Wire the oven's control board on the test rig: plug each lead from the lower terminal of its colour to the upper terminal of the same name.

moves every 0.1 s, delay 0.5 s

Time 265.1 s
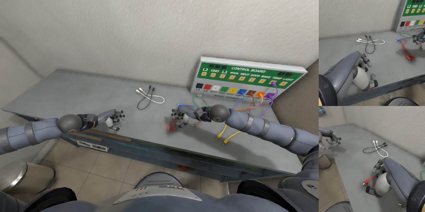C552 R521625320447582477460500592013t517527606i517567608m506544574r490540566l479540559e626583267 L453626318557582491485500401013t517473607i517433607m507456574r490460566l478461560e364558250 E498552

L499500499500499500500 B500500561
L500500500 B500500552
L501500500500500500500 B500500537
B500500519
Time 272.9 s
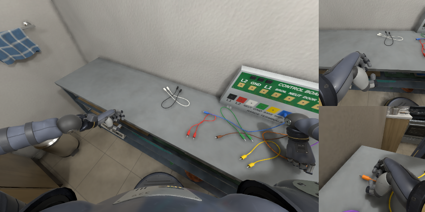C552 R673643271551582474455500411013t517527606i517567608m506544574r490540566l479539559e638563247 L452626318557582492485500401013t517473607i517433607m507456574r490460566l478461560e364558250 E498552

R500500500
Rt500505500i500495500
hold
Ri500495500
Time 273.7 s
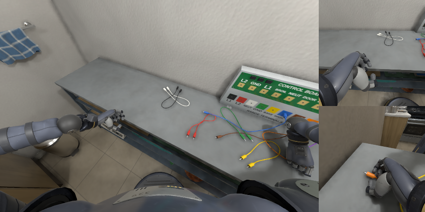C552 R676649270550582473453500412012t517528606i517566608m506544574r490540566l479539559e637565249 L452626318557582492485500401013t517473607i517433607m507456574r490460566l478461560e364558250 E498552

Rt500500499i500498499
Rt501504498i501495497m500500499r500500499l500501499
Rt501507497i501492496m500500497r500500497l501500497
Rt501508497i502492496l501501497
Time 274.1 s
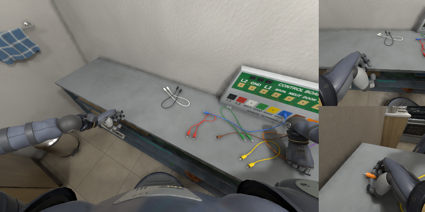C552 R676649270550582473453500412004t517532606i518560608m507544574r490540566l479539559e637565249 L453626318557582492485500401013t517473607i517433607m507456574r490460566l478461560e364558250 E498552

Rm500500497r500500497
Rt501508497i502492496m500500497r500500497l501500498
Ri501492496m500500497l500500498
Rm500500497r500500497l500500498
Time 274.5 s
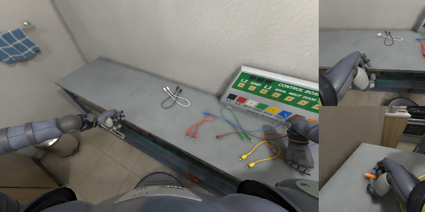C552 R676649270550582473453500412003t517533606i518558608m507544574r490540566l479539559e637565249 L453626318557582492485500401013t517473607i517433607m507456574r490460566l478461560e364558250 E498552

R500499500t502515492i502485491m500500497l500501498
R500497500t503524484i504477483m500500497r500501498
R501494500t504529479i506474478r500501498l500501498
R501491500t503525483i505476482m500501497r500501498
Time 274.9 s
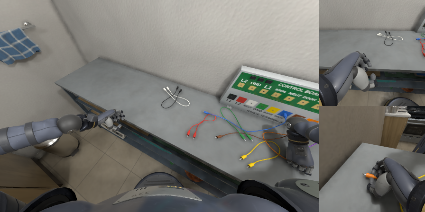C552 R676649270550582473453500412001t518534606i520557608m507544570r490540562l479540556e637565249 L452626318557582492485500401013t517473607i517433607m507456574r490460566l478461560e364558250 E498552

R500487501t503522486i505479485r500501497l500501498
R500484501t502517490i504482489m500500497l500501498
R501484501t501514492i503485491m500501498
R501486501r499501499
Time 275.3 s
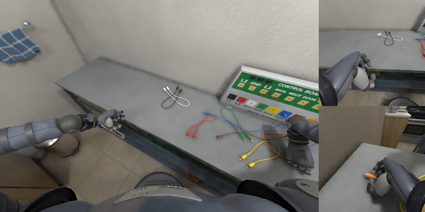C552 R676648270550582473453500412001t518534606i519557608m507544566r490540559l479540553e637565249 L452626318557582492485500401013t517473607i517433607m507456574r490460566l478461560e364558250 E498552

R501490501
R500495500
hold
R500500500m500500501r500501500l500500501
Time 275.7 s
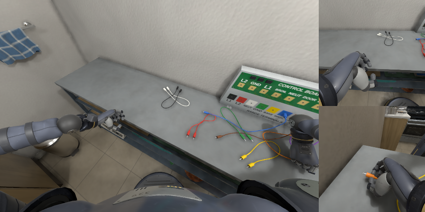C552 R676644270550582473453500412001t518535606i518557608m507545563r490542556l478541551e638562248 L452626318557582492485500401013t517473607i517433607m507456574r490460566l478461560e364558250 E498552

hold
hold
R500492501
R499485502500501500500
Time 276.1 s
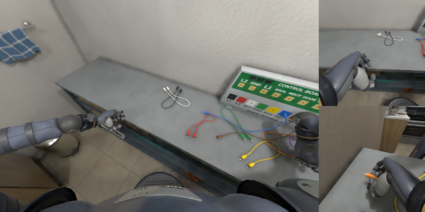C552 R677639270550582473453500412001t518535606i518557608m507546561r490542555l478542550e638560247 L452626318557582492485500401013t517473607i517433607m507456574r490460566l478461560e364558250 E498552

R496481502500506500500
R493480501500511500500
R491482500500516500500
R489486500500518500500
R488488500500519501500
R488490500500519501500
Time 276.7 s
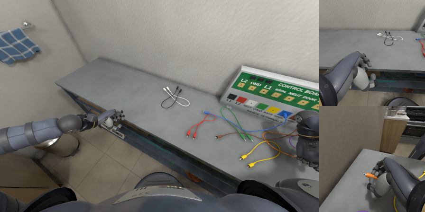C552 R676636271550582473452500412001t518535606i518557608m507546562r490543556l478542551e638558246 L452626318557582492485500401013t517473607i517433607m507456574r490460566l478461560e364558250 E498552

R490491501500517500500e500498504
R492493501500514500500e500496504
R493494501500513500500e500492505 Le499499501
R492494502500513500500e501494504
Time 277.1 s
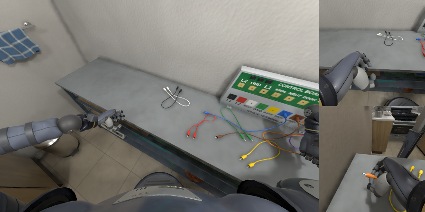C552 R673629271544582465438500422001t518535606i518557608m507546562r490543556l478542551e638557246 L453626318557582492485500401013t517473607i517433607m507456574r490460566l478461560e364558250 E498552

R492492503500514500500e501495502
R492492502500515500500e501496501
R491491503500517500500
R490491505500519501500e501495500
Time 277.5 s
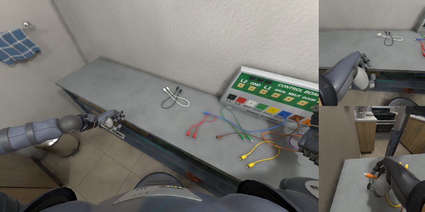C552 R668625271533583454420500441001t518535606i518557608m507546562r490543556l478542551e638557247 L452626318557582492485500401013t517473607i517433607m507456574r490460566l478461560e364558250 E498552

R489491506500519501500e501494500
R490490506500519500500
R491490506500519500500
R491491507501519500500e502499493
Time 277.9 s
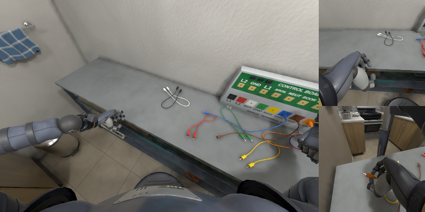C552 R664622272522583448408500460001t518535606i518557608m507546562r490543556l478542551e638555248 L452626318557582491485500401013t517473607i517433607m507456574r490460566l478461560e364559250 E498552

R491491509501519500500e502499492
R492491509500519500500
R492491509500519500500
R493491509500519500500
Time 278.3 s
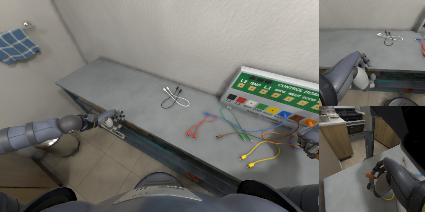C552 R659618274507583444401499487001t518535606i518557608m507546562r490543556l478542551e638553248 L452626318557582492485500401013t517473607i517433607m507456574r490460566l478461560e364559250 E498552

R494491510501519500500
R494491510501520500500e501503487
R494491511500519500500e501504485
R495491511500519500500e500506484 Le501502499
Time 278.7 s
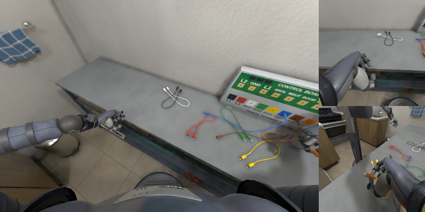C552 R655614278491583445401500516001t518535606i518557608m507546562r490543556l478542551e639553246 L452626318557582491485500401013t517473607i517433607m507456574r490460566l478461560e364559250 E498552

R496491512501519500500e499505484
R497491512501519500500e499505483
R498492511500519500500
R498493511500520500500
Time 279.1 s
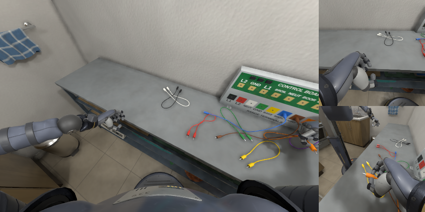C552 R651610282476583450410500543001t518535606i518557608m507546562r490543556l478542551e639552240 L452626318557582492485500401013t517473607i517433607m507456574r490460566l478461560e364558250 E498552

R498492512500520500500
R499492512500519500500
R500492512500519500500
R501493512501519499500
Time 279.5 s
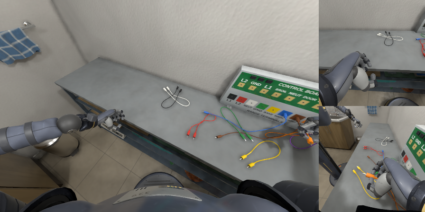C552 R649606288463584459425499567001t518535606i518557608m507546562r490543556l478542551e639554234 L452625318557582492485500401013t517473607i517433607m507456574r490460566l478461560e364558250 E498552

R502493512501519499500
R502493511500519500500
R502494511500519500500
R502494510500517500500
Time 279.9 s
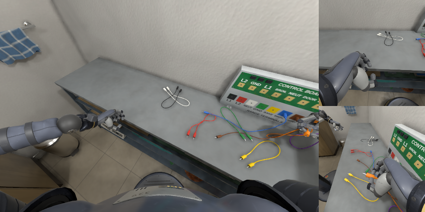C552 R648602293453583471448500585001t518535606i518557608m507546562r490543556l478542551e639556227 L452626318557582492485500401013t517473607i517433607m507456574r490460566l478461560e364558250 E498552

R502496506500510500500e498505493
hold
hold
hold
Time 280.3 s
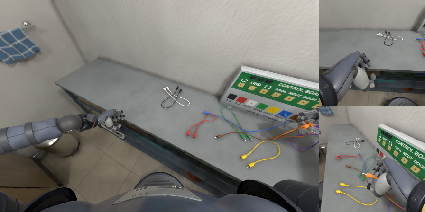C552 R648599299447584486474500596001t518535606i518557608m507546562r490543556l478542551e637558219 L452626318557582492485500401013t517473607i517433607m507456574r490460566l478461560e364558250 E498552

hold
hold
hold
hold
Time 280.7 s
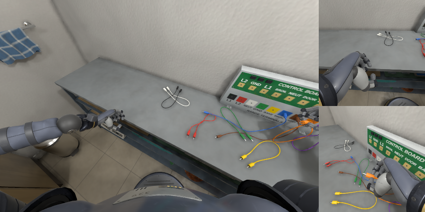C552 R649598302446584494490500599001t518535606i518557608m507546562r490543556l478542551e637559216 L453626318557582492485500401013t517473607i517433607m507456574r490460566l478461560e364558250 E498552

R500500501
R502498505500502499500
R504496509500504499500
R505495509500508500500
R505496507501512500500
R506497505501516499500
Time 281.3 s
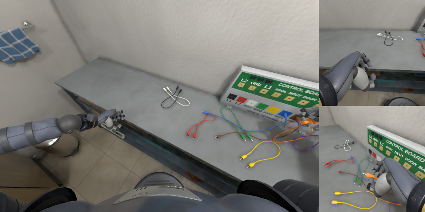C552 R649598302446584494489500599001t518535606i518557608m507546562r490543556l478542551e636559216 L452626318557582492485500401013t517473607i517433607m507456574r490460566l478461560e364558250 E498552

R506498503500518499500
R505499502500518500500
R506499503500519500500
R506499503500519500500
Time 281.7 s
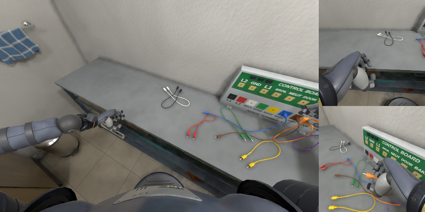C552 R651597305446584499498500600001t518535606i518557608m507546562r490543556l478542551e637559217 L452626318557582491485500401013t517473607i517433607m507456574r490460566l478461560e364558249 E498552

R506500502500519499500
R506500501500519499500
R506500501501519500500
R507501501501519500500e496495490
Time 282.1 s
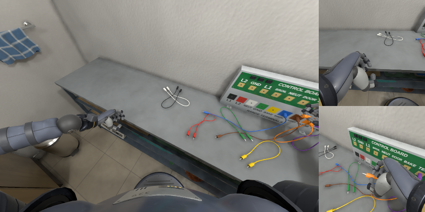C552 R653596308448584513524500597001t518535606i518557608m507546562r490543556l478542551e635559210 L452626318557582492485500401013t517473607i517433607m507456574r490460566l478461560e364558250 E498552

R507502501500518500500
R506502501499518500500
R506502502500519499500
R506502502500519499500
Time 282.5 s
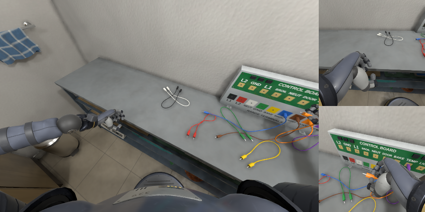C552 R656596309453585525547500588001t518535606i518557608m507546562r490543556l478542551e633557204 L452626318557582492485500401013t517473607i517433607m507456574r490460566l478461560e364558250 E498552

R506503502500519500500
R506503502500519500500e501496502
R506503502500519500500
R507503503500520500500
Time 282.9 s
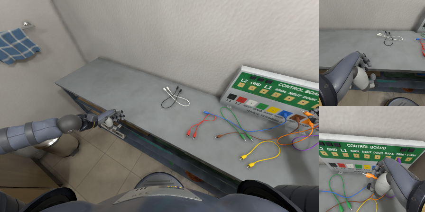C552 R660597310463585538572500570001t518535606i518557608m507546562r490543556l478542551e631553200 L452626318557582492485500401013t517473607i517433607m507456574r490460566l478461560e364558250 E498552

R507504503499520500500
R506503504500519500500
R506502504500519500500
R505503504500519500500
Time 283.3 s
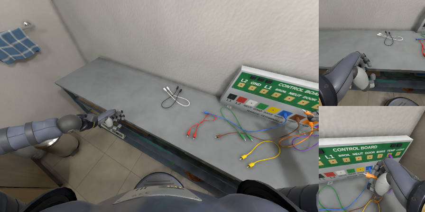C552 R663598311476585547588499547001t518535606i518557608m507546562r490543556l478542551e631548199 L453626318557582492485500401013t517473607i517433607m507456574r490460566l478461560e364558250 E498552

R505504504500519500500
R505504505500519500500
R505503506499519500500
R505504506499519501500
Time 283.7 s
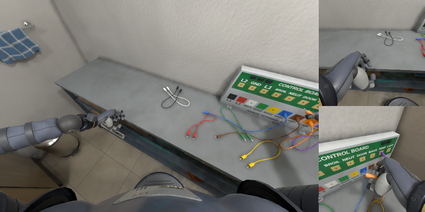C552 R666599313490585551598499521001t518535606i518557608m507546562r490543556l478542551e632550203 L452626318557582492485500401013t517473607i517433607m507456574r490460566l478461560e364558250 E498552

R505504507500519501500
R504504507500519500500
R504504507499518500500
R505504509499516500500
